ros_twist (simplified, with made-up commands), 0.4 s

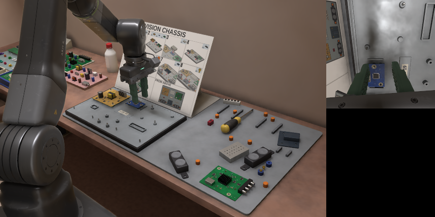R 551 200 777, 0 0 -100, -100 -7 0, 37. Base. Camera -167 -620 1355, 61 61 -50, 68 -73 -7

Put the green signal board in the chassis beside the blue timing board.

twist: {linear: {x: -0.072, y: -0.268, z: -0.001}, angular: {x: 0.00, y: 0.01, z: 0.96}}
gripper: {position: 0.037}
cmd_vel: {linear: {x: 0.000, y: 0.000}, angular: {z: 0.000}}
